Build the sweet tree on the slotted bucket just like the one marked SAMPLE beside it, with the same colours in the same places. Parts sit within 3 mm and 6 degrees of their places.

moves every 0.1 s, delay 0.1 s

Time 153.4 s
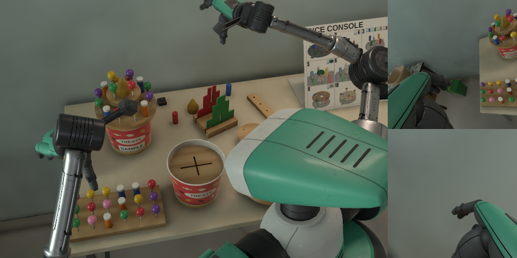C547 R517680528475587543457450575096t515488623i523606624m506606625r490540566l479539560e619684478 L445671388501600500567500426096t515512623i521394624m504394625r487393622l472396602e448688319

R500523501494500497500t500508501i500488501m500491500
R500537501491500495500t500512501i500486501m500488500
R499545501489500494500t500511500i501488500m500488500
R499552502487500492500t500511500i501489500m500488500
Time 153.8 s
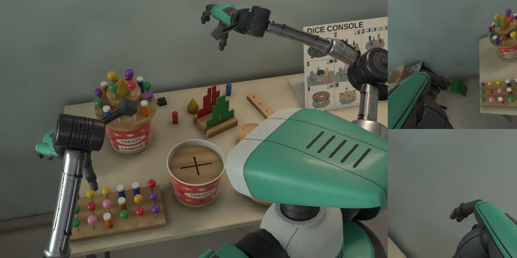C547 R517693528481592534454461580077t515500624i523590626m506594625r490540566l479539560e618687480 L445671388501600500567500426096t515512623i521394624m504394625r487393622l472396602e448688319

R499555502486500492500t500512500i500489500m500488500e495509504
R499556502486500492500t500514500i500489500m500488500e493507504
R499556502486500492500t500512500i500488500m500488500e492508504
R499553501487500493500t500510500i500488500m500488500e490509505
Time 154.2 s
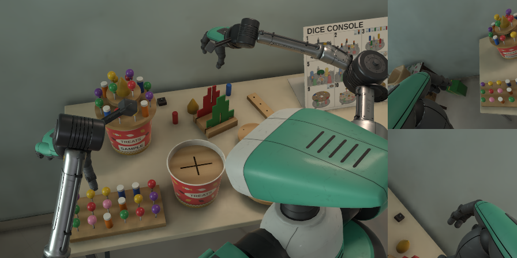C547 R517716528491598515451483585047t515515624i524576626m506579625r490540566l479539560e615690481 L445671388501600500567500426096t515512623i521394624m504394625r487393622l472396602e449688318

R500549501488500493500t500509500i500494500m500488500e489509505
R500536501491500495500t500509500i500494500m500495500
R500526501493500496500t500505500m500495500
R500513500t500504500m500497500
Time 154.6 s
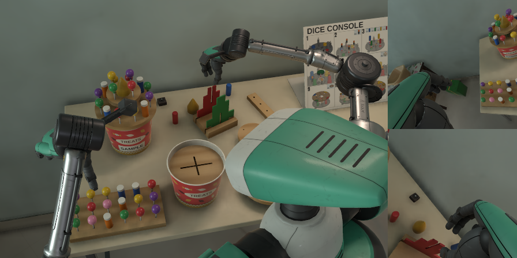C547 R517732528499600501450499587027t515525624i524566626m506568625r490540566l479539560e612693483 L445671389501600500567500426096t515512623i521394624m504394625r487393622l472396602e448688319

R500505500i500498499m500498499
Rt501509498i499495499m500496499r500501499l500500499
R500500500500500500500t500502500i500499500m500499500r500501500l501500500
R500499500t500506498i500498499m500497499r500500499l500500499
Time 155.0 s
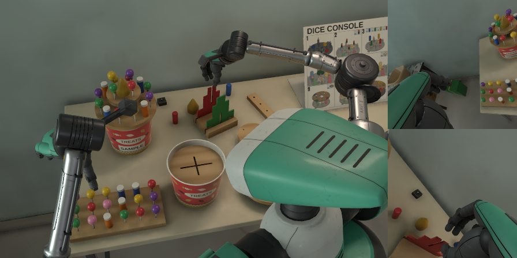C547 R517734528500600500450500587018t516530624i523563625m506564625r490540565l478539559e612694483 L445671388501600500567500426096t515512623i521394624m504394625r487393622l472396602e448688319

R500504500t499497501i500503501m500501501r500500501l500500501
R501514500501499501500
R501522500501498502500i500502501
R502524500501498502500m500501500
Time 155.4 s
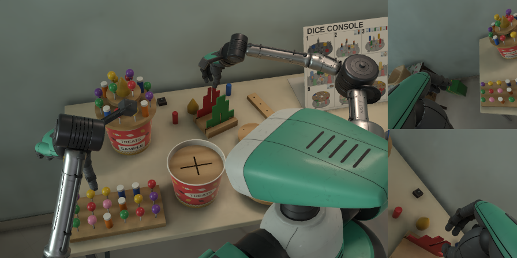C547 R517738528499600501449499586022t515529624i523565626m506565626r490540566l478539560e613696483 L445671388501600500567500426096t515512623i521394624m504394625r487393622l472396602e448688319

R501518500
R501509500501500501500
hold
hold
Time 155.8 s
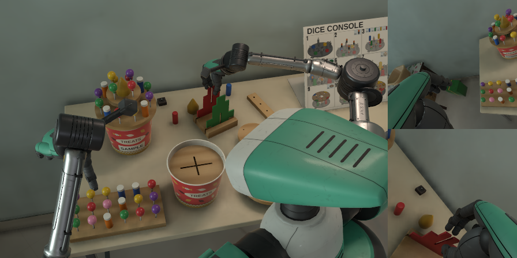C547 R517743528498600502448497585022t515528625i524565626m506566625r490540566l478539560e614698483 L445671388501600500567500426096t515512623i521394624m504394625r487393622l472396602e448688319

hold
R500499500
hold
R499498500
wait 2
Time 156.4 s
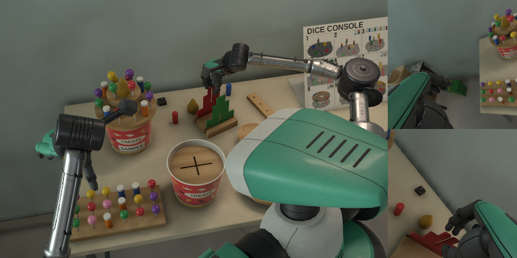C547 R517743529497600502448497586022t515528625i524565626m506566625r490540566l478539560e614698483 L445671388501600500567500426096t515512623i521394624m504394625r487393622l472396602e448688319

hold
Rt500504500i500496500m500497500
Rt500506500i500494500m500495500
Rt500506500i500493500m500495500
Rt500505500i500493500m500495500
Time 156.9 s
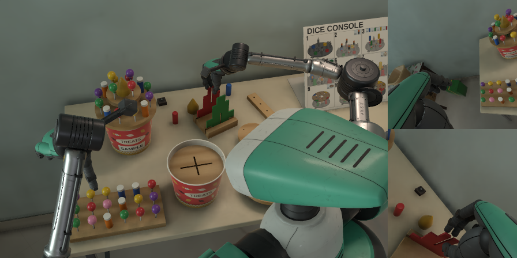C547 R517743529497600502448497586012t515533625i524560626m506561626r490540566l478539560e614698483 L445671388501600500567500426096t515512623i521394624m504394625r487393622l472396602e448688319

Rt500505500i500493500m500495500
Rt500505500i500493500m500495500
Rt500505500i500495499m500494500
Rt500501500i500497499m500494500
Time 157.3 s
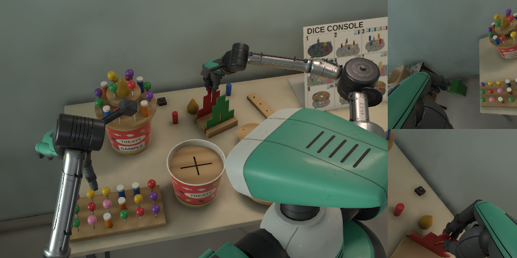C547 R517743529497600502448497586002t515537625i524553627m506555626r490540566l478539560e614698483 L445671388501600500567500426096t515512623i521394624m504394625r487393622l472396602e448688319

Rt500504498i499495498m500499499l501500499
Rt501510496i498493498m500498498r500500498l501500498
Rt502516494i498491497m500497497r500500497l501500497
Rt502517494m500495497r500500497
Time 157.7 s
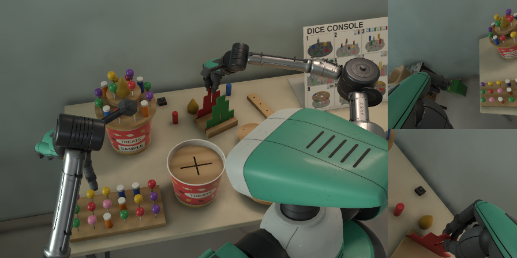C547 R517743529497600502448497586000t515538624i525552626m506553625r490540564l479539558e614698483 L445671389501600500567500426096t515512623i521394624m504394625r487393622l472396602e448688319

R500498500t502516495i497490497r500500497l500500497
R500489500r500500497
R500477500m499496498r500500497l500500498
R500465499r500500497l501501498e499487498
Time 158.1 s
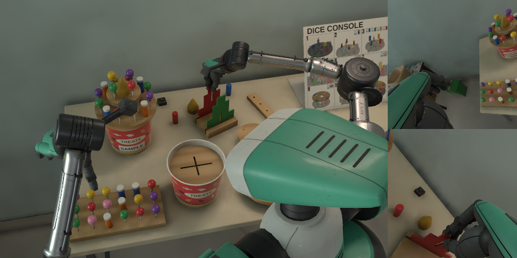C547 R517739529497600502448497586000t515538625i524551626m506553624r490540561l479540555e614697483 L445671389501600500567500426096t515512623i521394624m504394625r487393622l472396602e448688319

R500457499e497484498
R500449500t503516494i498493497r500501497l500501498e495482497
R500445499e490482498
R499443495l500500498e489480497
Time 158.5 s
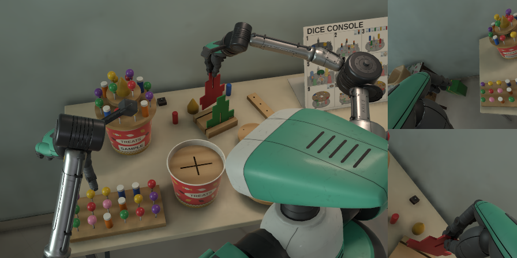C547 R517723528497600502448497586000t514538625i524550625m506554625r490541558l479541553e612692482 L445671388501600500567500426096t515512623i521394624m504394625r487393622l472396602e448688319

R498447487500501499500e489480496
R495460471500504499500i499495498r499501499l500501499e491483496
R492472456500506500500e492484496
R490486447500507499500e492486496
